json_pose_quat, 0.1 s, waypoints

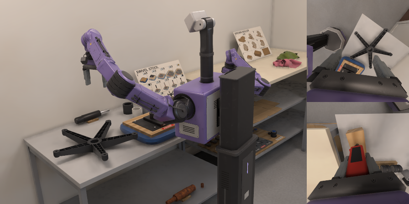R 307 -667 870, 19 0 -98, 1 100 0, 46. L 440 344 1134, 0 0 -100, 98 17 0, 94. Base. Camera -793 1377 1600, 61 -71 -34, -77 -63 -6
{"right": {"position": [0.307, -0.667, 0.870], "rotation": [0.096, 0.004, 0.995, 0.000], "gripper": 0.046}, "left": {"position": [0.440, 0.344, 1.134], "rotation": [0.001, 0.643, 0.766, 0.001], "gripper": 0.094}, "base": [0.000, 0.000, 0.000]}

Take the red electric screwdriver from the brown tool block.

{"right": {"position": [0.307, -0.667, 0.930], "gripper": 0.036}, "left": {"rotation": [0.000, 0.643, 0.766, 0.002]}}
